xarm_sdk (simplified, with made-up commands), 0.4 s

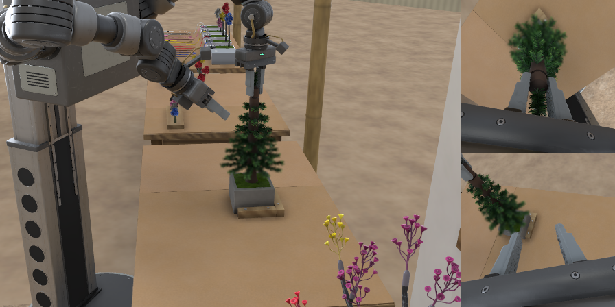R 507 -89 377, 42 61 -67, 82 -57 0, 50. L 505 161 360, 0 0 -100, -44 -90 0, 24. Base. Camera 1038 -1239 808, -36 84 -39, 92 40 2
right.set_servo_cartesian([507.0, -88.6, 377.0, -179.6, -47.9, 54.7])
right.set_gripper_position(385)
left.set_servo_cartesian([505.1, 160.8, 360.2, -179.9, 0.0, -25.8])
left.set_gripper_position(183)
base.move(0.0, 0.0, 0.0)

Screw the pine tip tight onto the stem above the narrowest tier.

right.set_servo_cartesian([507.2, -88.7, 376.9, -179.7, -47.8, 54.7])
left.set_servo_cartesian([505.3, 160.5, 359.2, -180.0, 0.0, -81.9])
left.set_gripper_position(0)
base.move(0.1, 0.0, 0.0)
